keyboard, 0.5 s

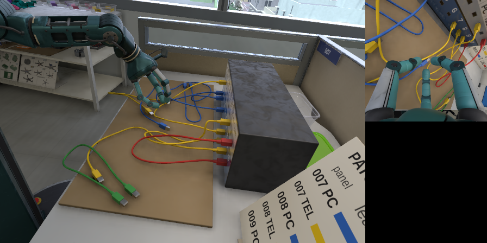R -42 353 619, 56 77 -30, -10 -30 -95, 24, tips 0 -20 153, 18 10 153, -18 10 152. Base. Camera 442, 4 57 82, 100 -7 0

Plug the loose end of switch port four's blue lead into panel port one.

> a24 f5 s7 i1 e4 j3 x1
